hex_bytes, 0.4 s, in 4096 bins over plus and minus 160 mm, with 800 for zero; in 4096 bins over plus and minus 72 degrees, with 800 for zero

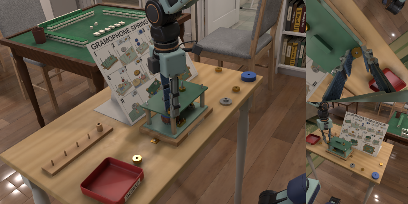R 6 488 748, 0 100 1, 43 1 -90, 26. Camera 611, -5 53 85, 100 10 0

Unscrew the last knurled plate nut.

7FF7FB80C7FC803250DEF
